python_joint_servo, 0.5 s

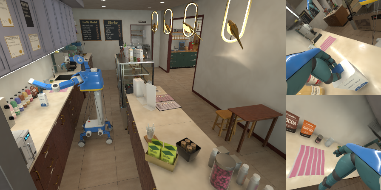R joints 97 109 -71 120 85 -87 63, 475 -406 401, 0 0 -100, 86 -51 0, 96, tips 15 -12 123, 21 106 124, 4 106 125. L joints 65 47 -32 58 100 -98 -71, 644 234 233, 0 0 -100, 6 100 0, 24, tips 16 -26 125, 22 -65 126, 4 -65 125. Torso joints 681. Base. Camera -513 2469 1099, -14 -90 -41, -99 16 0
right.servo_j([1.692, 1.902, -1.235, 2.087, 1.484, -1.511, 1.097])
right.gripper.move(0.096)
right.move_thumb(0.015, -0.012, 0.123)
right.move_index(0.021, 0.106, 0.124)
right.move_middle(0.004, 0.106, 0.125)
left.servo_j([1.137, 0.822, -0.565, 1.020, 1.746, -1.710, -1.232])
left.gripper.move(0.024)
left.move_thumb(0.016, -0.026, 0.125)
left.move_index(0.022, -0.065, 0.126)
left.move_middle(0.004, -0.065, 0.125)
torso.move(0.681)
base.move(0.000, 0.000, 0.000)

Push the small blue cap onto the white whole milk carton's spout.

right.servo_j([1.690, 1.891, -1.237, 2.078, 1.480, -1.512, 1.098])
left.servo_j([1.125, 0.809, -0.570, 1.001, 1.736, -1.698, -1.255])
left.gripper.move(0.009)
left.move_thumb(0.019, -0.062, 0.111)
left.move_index(0.020, -0.041, 0.117)
left.move_middle(0.005, -0.054, 0.121)
